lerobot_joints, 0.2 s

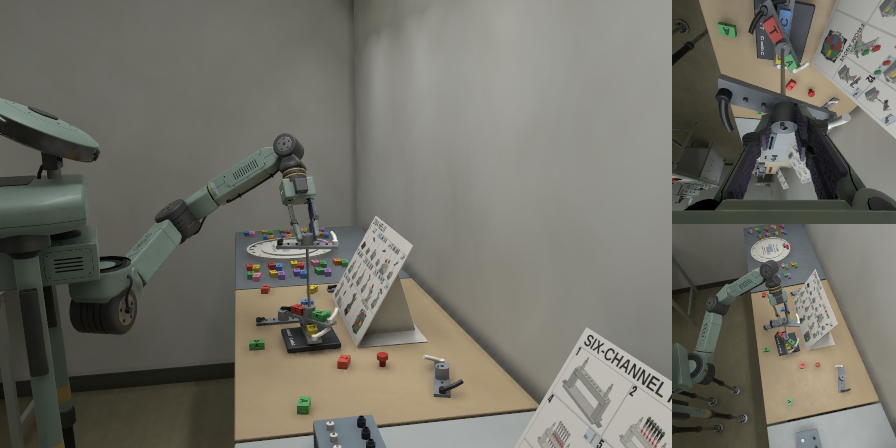R joints -58 110 63 73 47 104 -122, 725 48 1147, 0 -53 -85, 100 -4 2, 29. Torso joints 614. Base. Camera 252 -1384 1478, 35 91 -20, 93 -37 -2
{"j1.pos": -58.1, "j2.pos": 109.5, "j3.pos": 63.3, "j4.pos": 73.0, "j5.pos": 46.8, "j6.pos": 104.4, "j7.pos": -122.5, "grip.pos": 24, "t1.pos": 614.2, "forward.pos": 0.0, "left.pos": 0.0, "turn_left.pos": 0.0}

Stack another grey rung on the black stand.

{"j1.pos": -58.8, "j2.pos": 108.4, "j3.pos": 63.7, "j4.pos": 74.8, "j5.pos": 47.3, "j6.pos": 103.4, "j7.pos": -122.5, "grip.pos": 0, "t1.pos": 614.2, "forward.pos": 0.0, "left.pos": 0.0, "turn_left.pos": 0.0}
